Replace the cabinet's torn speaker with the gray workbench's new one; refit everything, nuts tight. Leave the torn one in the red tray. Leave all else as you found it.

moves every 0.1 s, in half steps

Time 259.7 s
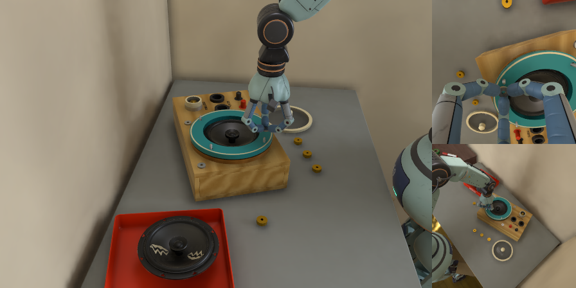C535 R534632456500600500415500553013t500485632i512507632m487507632e598512452

R500520500
R500524500
R500522500
R500516500
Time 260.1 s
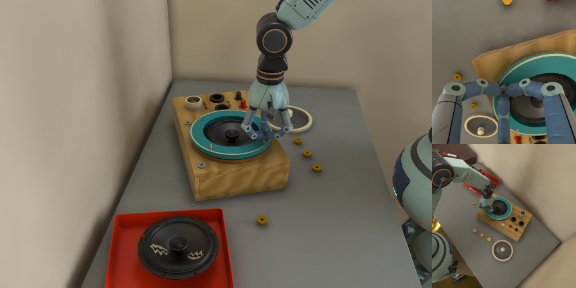C535 R534637456500600500415500553013t500485632i512507632m487507632e595514452

R500508500
R500506500
R500506500
hold
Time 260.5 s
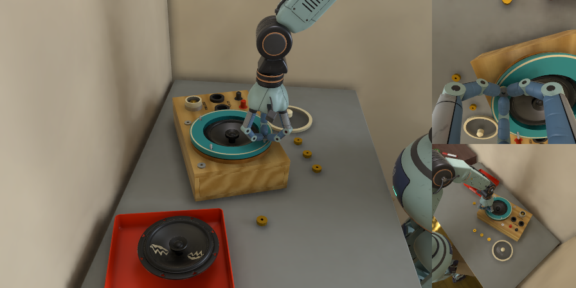C535 R534638456500600500415500553013t500485632i512507632m487507632e594514452

hold
hold
R500506500
R500510500
R500512500
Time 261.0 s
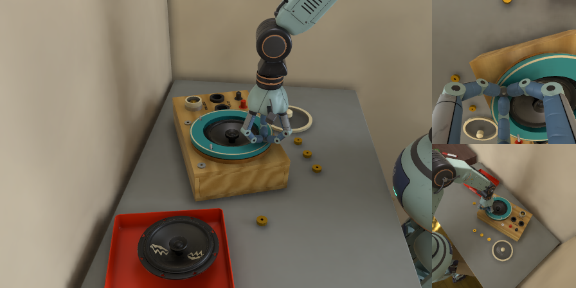C535 R534640456500600500415500553013t500485632i512507632m487507632e594515452

R500510500
hold
hold
R500500500500498500500t500502498i496497497m504497497
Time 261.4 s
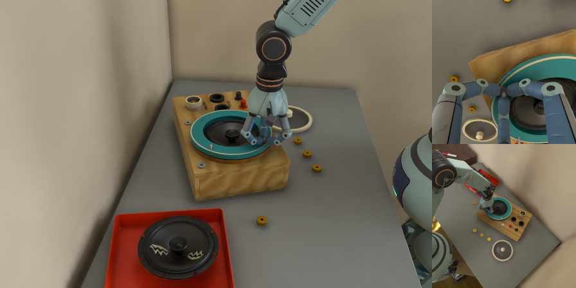C535 R534641456500600500415500553013t500485632i512507632m487507632e593515452

Rt500501499i499499499m501499499
Rt500499500i501501500m499501500
R500498500500498500500t500497500i503502500m497502500
R500484500500496500500t500494500i505503500m495503500
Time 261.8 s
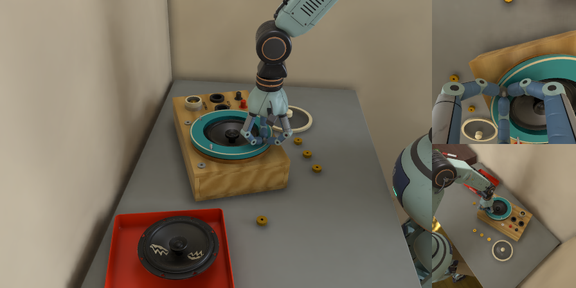C535 R534640456500600500414500552017t500483632i514508632m486508632e593515452

R496468500500492500500i505503500m495503500
R480462493500486500500m496502501
R460466483500482500500t500499501i502502501
R431476470502476500500
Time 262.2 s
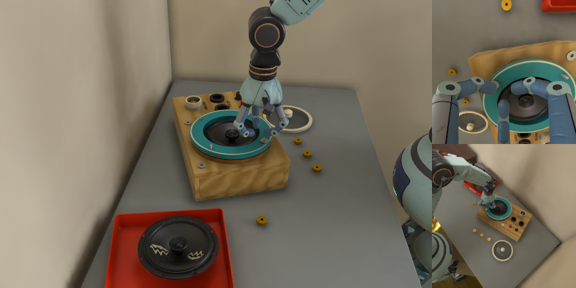C535 R527632454500600500409500542027t500478632i518510632m481510633e594514451

R407486460500470500500m500501500
R395498455500466500500
R395506457500466500500i501500500
R407514460500470500500
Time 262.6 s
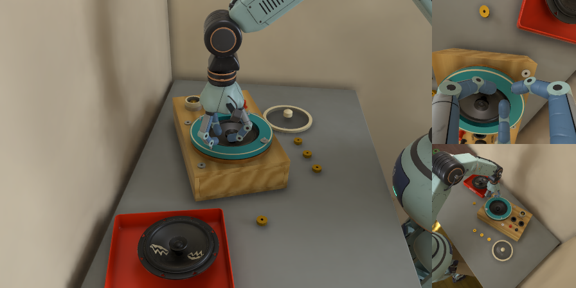C535 R505632444501600500402501518027t500478633i519511633m481511633e581525447

R425522466500476502500
R451528479500482502500
R480528493498488502500
R494516498498494502500
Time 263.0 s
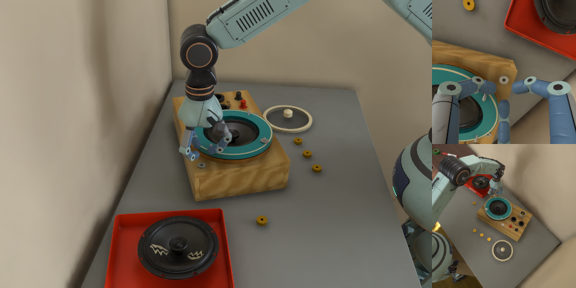C535 R496638440500600500400500505028t500478633i519511633m481511633e572535445

R500506500
hold
hold
R500518500i499500500
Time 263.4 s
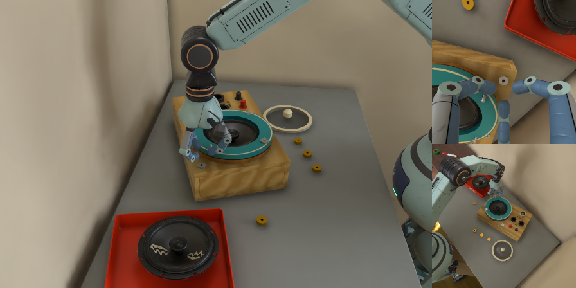C535 R496638440500600500400500505028t500478633i519511633m481511633e572535445

R500536502
R500542502
R500536500
R500524500
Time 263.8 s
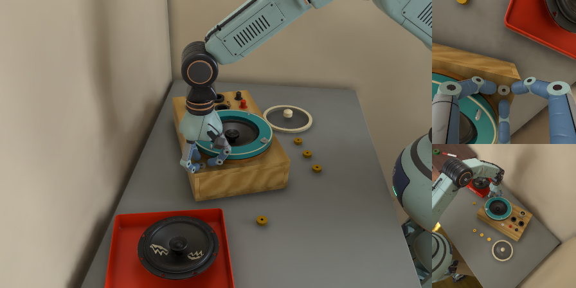C535 R496647440500600500400500505027t500478633i518511633m481511633e570539445

R500514500
hold
R500502500
hold
Ri501500500
Rt500505500i496497500m504497500
hold
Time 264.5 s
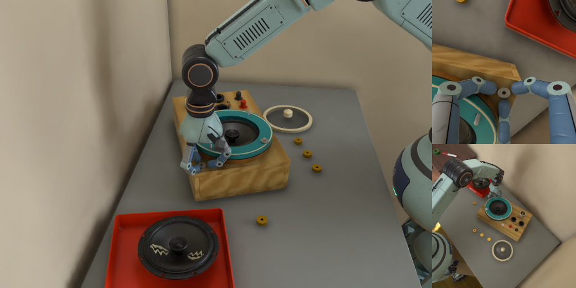C535 R496648441500600500400500505025t500480633i518510632m482511632e569539445

Rm504497500
Rt500504500i496498500m504498500
R500502500i496498500m504498500
Rt500504500i496498500m504498500
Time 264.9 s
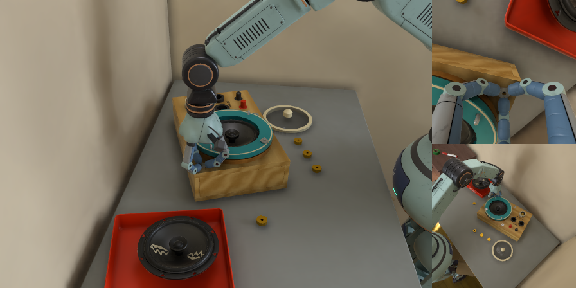C535 R496647441500600500400500505014t500485633i513507633m487508633e569539445

Rt500500499i498499499m502499499
R500504500t500502498i496498497m504498497
Ri496498496
Ri496498497
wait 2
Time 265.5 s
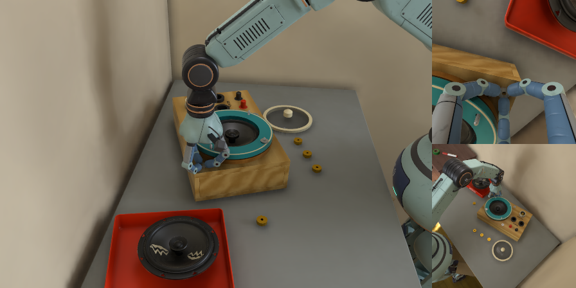C535 R496648441500600500400500505014t500485632i513507632m487507632e569539445

R500488500
R500476500
R500468500
R500462500t500503498i495498497m505497497
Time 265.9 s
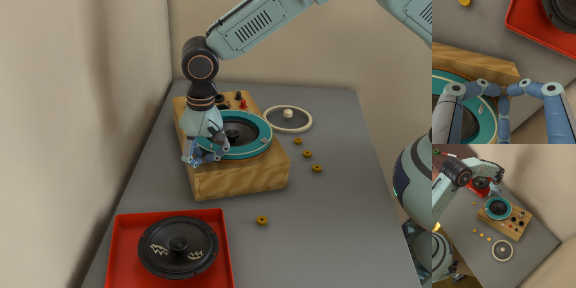C535 R496642441500600500400500505013t500485632i513507632m487507632e571537445

R502454504i495497497
R506450510
R515458524
R525476535
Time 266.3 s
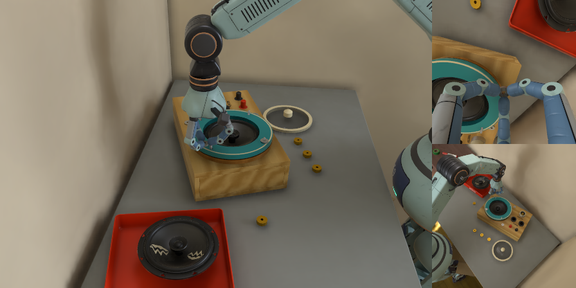C535 R498633444500600500400500505013t500485632i513507632m487507632e575532446

R525490535
R519494526
R508498514
hold
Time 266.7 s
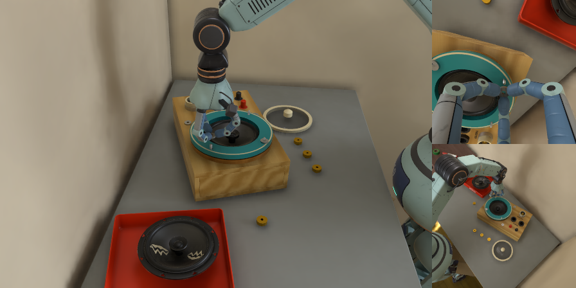C535 R502632449500600500400500505013t500485632i513507632m487507632e578528449

hold
hold
R498510500
R498522500
R498524502
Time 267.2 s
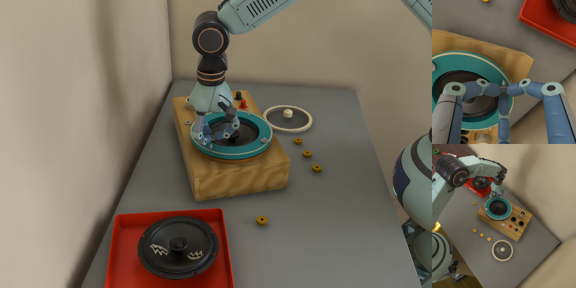C535 R501634449500600500400500505013t500485632i513507632m487507632e577529449

R500522502
R500516500
R500508498
R500506500m505496496
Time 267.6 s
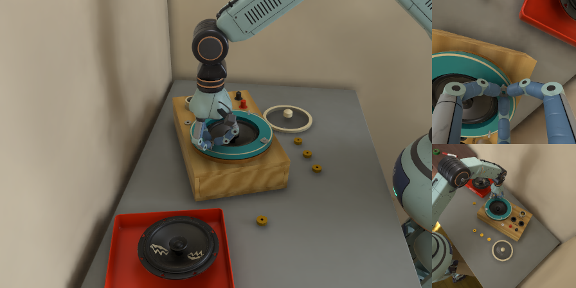C535 R501638449500600500400500505013t500485632i513507632m487507632e575531449

R500506500
hold
hold
hold
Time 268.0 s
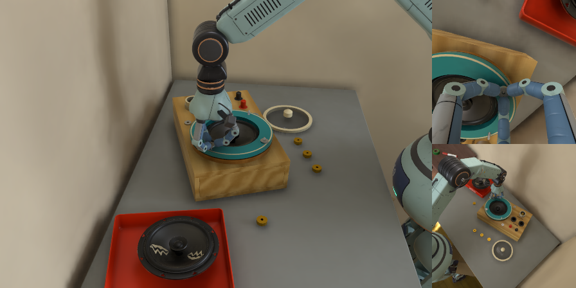C535 R501638449500600500400500505013t500485632i513507632m487507632e575531449

R500504500
R500510500
R500512500
R500510500
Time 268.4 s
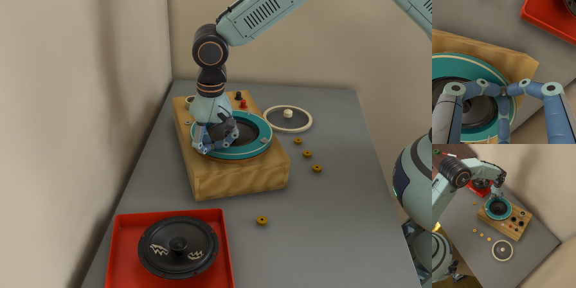C535 R501640449500600500400500505013t500485632i513507632m487507632e575532449

R500506500
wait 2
Rt500502499i498499499m502498499
Rt500500501i499500500m501500500
Rt500498500i502501500m498501500
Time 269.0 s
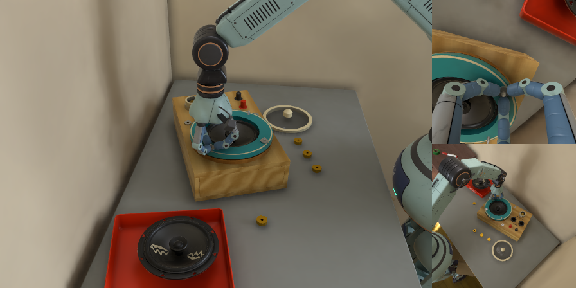C535 R501641449500600500400500505013t500485632i513507632m487507632e574532449

R500500500500504500500t500495500i504502500m496502500
R500486500500516500500t500493500i506504500m494504500
R498468504500528500500t500495500
R493462520500542500500t500498500
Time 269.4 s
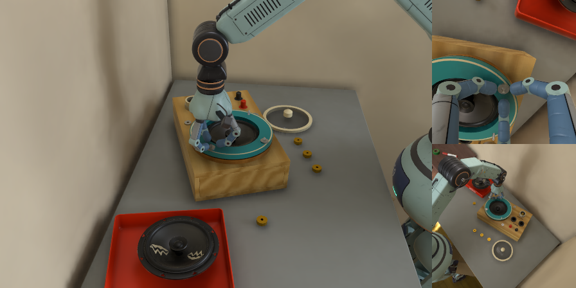C535 R501637449500600500401500516026t500478632i518510632m482510632e575531449

R483464540500556500500
R470474571500576500500
R458486593500592500500
R455496605500602500500
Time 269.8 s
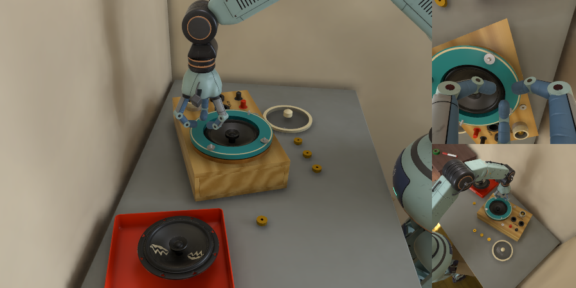C535 R495631464500600500425500567028t500478632i519511632m481511632e574534456

R455504607500604500500
R460514595500594500500
R468522575502578500500
R479528547502556500500
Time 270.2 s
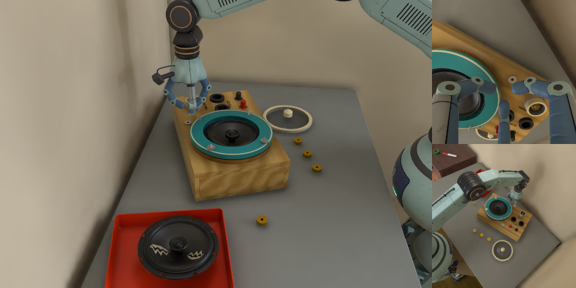C535 R486634484500600500486501599028t500478632i519511632m481511632e567547466

R491528522502538500500
R496516506502520502500
R500506500500506502500
hold
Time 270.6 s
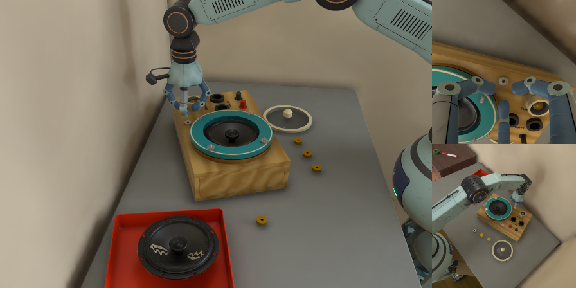C535 R485638487500600500505500600028t500478632i519511632m481511632e565550467

hold
R502520500
R504538500
R502542502
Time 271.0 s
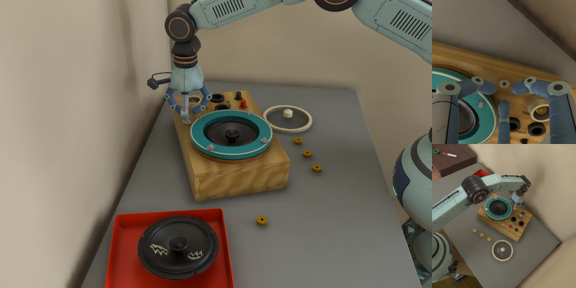C535 R486642487500600500504500600028t500478632i519511632m481511632e565551467

R500534502
R502526500
R502516500
hold
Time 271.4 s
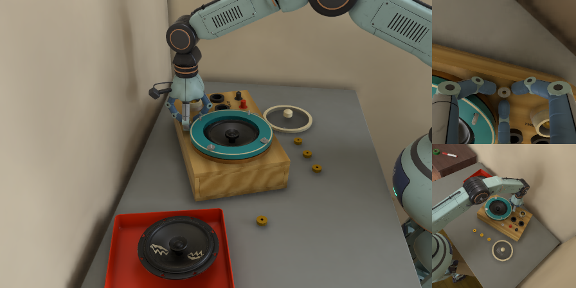C535 R486648487500600500504500600027t500478632i519511632m481511632e564553468

Ri500500501m500500501
hold
Rt500500501
Rt500505501i496498501m504498501
hold
Rt500505500i496498500m504498500
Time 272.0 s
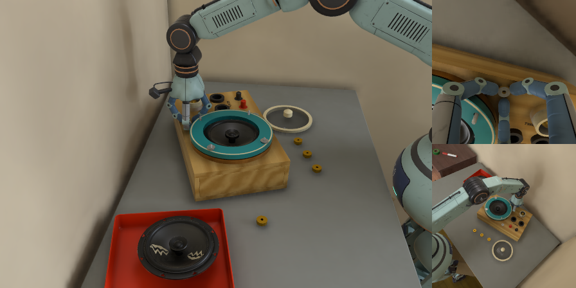C535 R486647487500600500504500600020t500482633i515509633m484509633e564553468

R500502500t500504500i496497500m504497500
Rt500504500i496497500m504497500
Rt500504500i496498500m504497500
Rt500500499i498499499m501499499
R498502500t500502498i496498497m504498497
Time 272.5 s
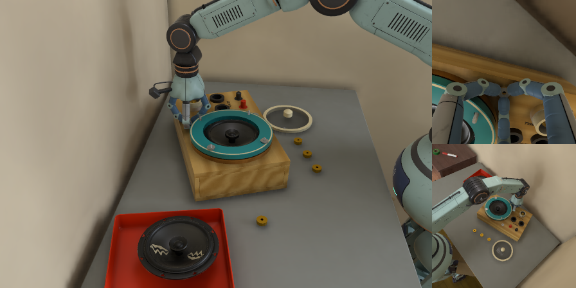C535 R486647487500600500504500600014t500485633i513507633m487508633e564553468

Ri495498496m504498496
Rt500502498i496498497
hold
Rt500503498i496498497m505497497
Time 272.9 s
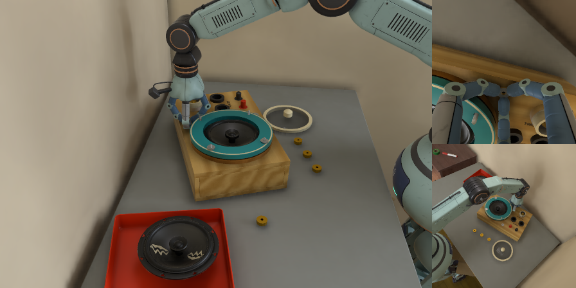C535 R486647487500600500504500600014t500485632i512507632m487507632e564553468

Ri495498497
R500498500m506497497
R500488500
R500476500
R500468500
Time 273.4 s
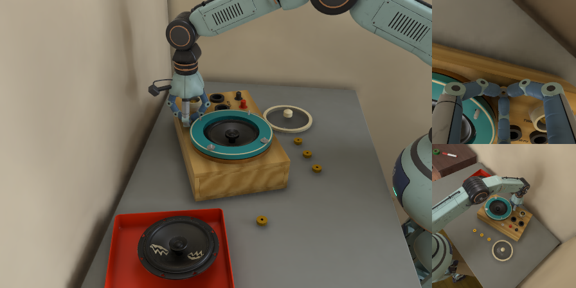C535 R486645487500600500504500600013t500485632i512507632m487507632e564552468

R502464498
R504454496
R510448492
R526462481
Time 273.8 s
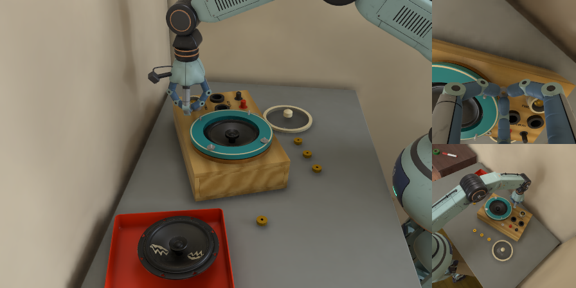C535 R487635486500600500504500600013t500485632i512507632m487507632e567546467

R537478473
R535488475
R526494481
R514500492
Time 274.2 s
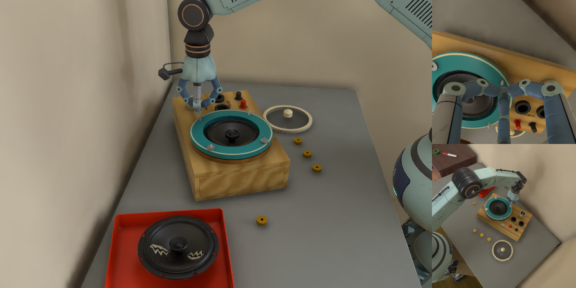C535 R494632481500600500504500600013t500485632i512507632m487507632e572537464

R504500498
hold
hold
R500512502i496497497m505496496
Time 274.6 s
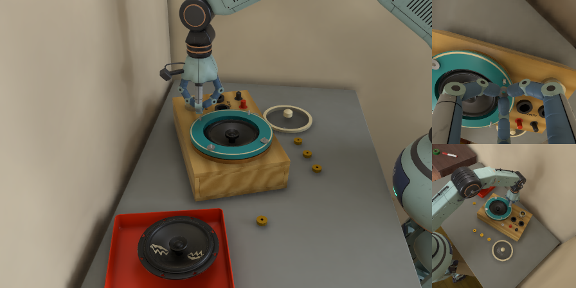C535 R494632481500600500504500600013t500485632i512507632m487507632e573537464

R500522502
R498524502
R498520500
R500514500
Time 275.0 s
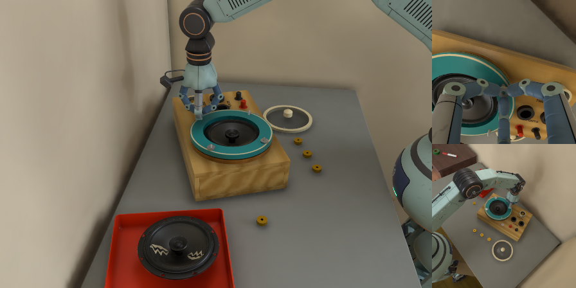C535 R494637481500600500504500600013t500485632i512507632m487507632e571539464

R502508500
R500506500
R500506500
hold
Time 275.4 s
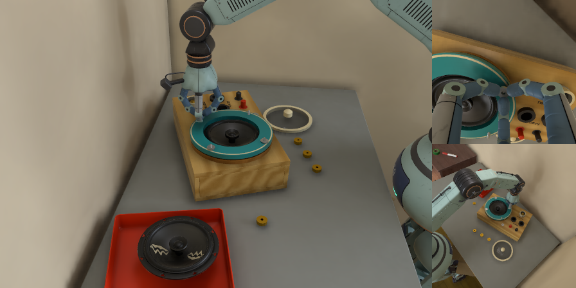C535 R494638481500600500504500600013t500485632i512507632m487507632e571540464

hold
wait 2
R500504500
R500510500
R500512500
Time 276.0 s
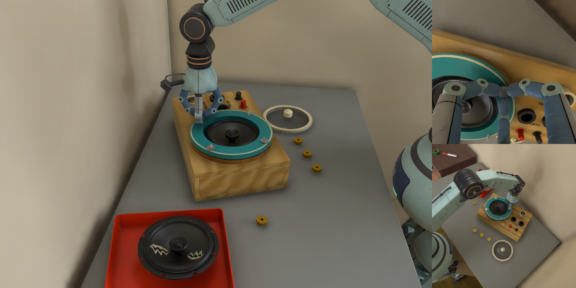C535 R494639481500600500504500600013t500485632i512507632m487507632e570540464

R500510500
R500506500
hold
hold
Rt500502499i498498499m503498499
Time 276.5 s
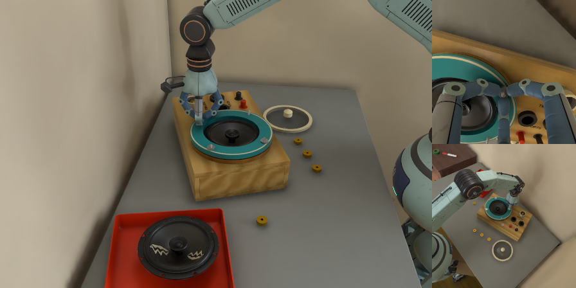C535 R494641481500600500504500600013t500485632i512507632m487507632e570541464

Rt500500501i499500500m501500500
R500502500500498500500t500498500i502501500m498501500
R500500500500494500500t500495500i504502500m496502500
R500488500500478500500t500493500i507504500m494504500
R502472502500458500500t500495500
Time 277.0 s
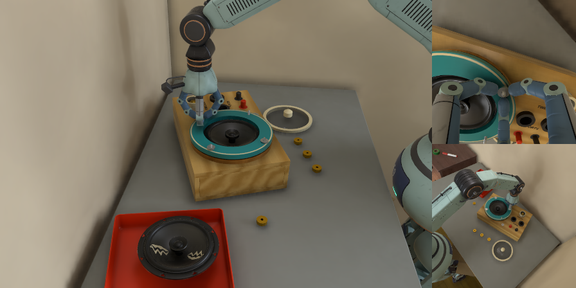C535 R494640481500600500496500600022t500480632i516509632m484509632e570540464

R514462506500436500500i503502501m497502501
R530464513500420500500
R547474519500410500500
R557484523500404500500
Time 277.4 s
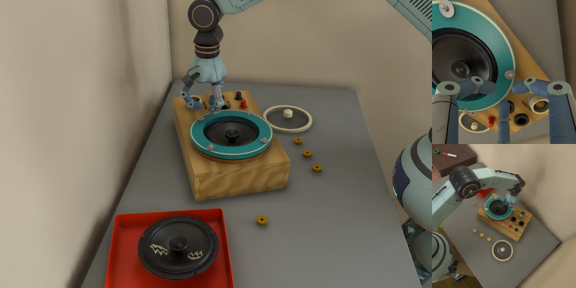C535 R500633484500600500442500582028t500477632i519511633m481511633e576533465

R561490526500400500500
R561494526500398500500
R561498526502400498500
R561500524502400498500
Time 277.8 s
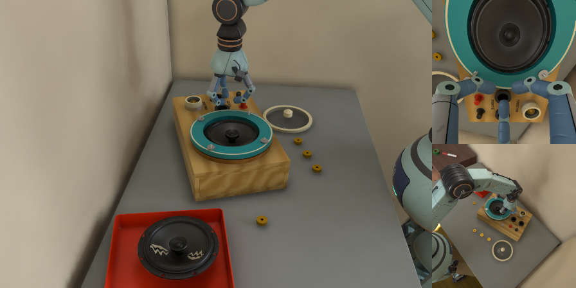C535 R514631490499600500402499519028t500477632i519511633m481511633e585524467

R561504524500400498500
R559508524500400500500
R559514526500400500500
R553518523500408498500
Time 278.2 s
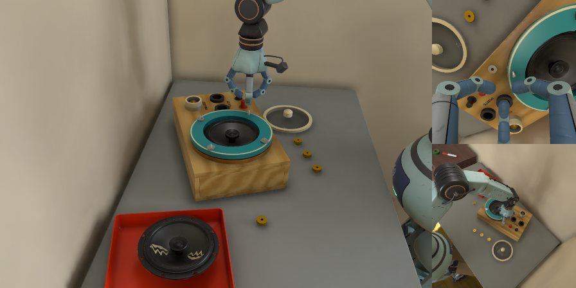C535 R527633495499600500416499446028t500477632i519511633m481511633e592519469

R534524515502424498500
R516526508502444500500
R506518502500470500500
R502506500500490498500
